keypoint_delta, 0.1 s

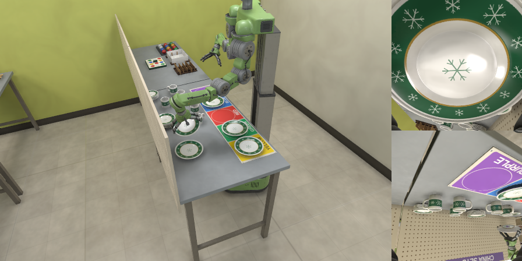R 67 945 2221, -42 74 -52, 78 0 -63, 126, tips 18 -101 127, 18 102 128, -18 102 128, -18 -102 129. L -128 954 1303, 10 92 38, -92 23 -31, 126, tips 19 92 135, 18 -91 136, -18 -92 135, -18 91 135. Base. Camera 1919, -4 61 79, 100 7 0

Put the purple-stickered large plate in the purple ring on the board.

R500500500t500500500i500500500m500500500r500500500 L499499501502499503502497501t500491505i500513507m500514507r500486507 B500500500
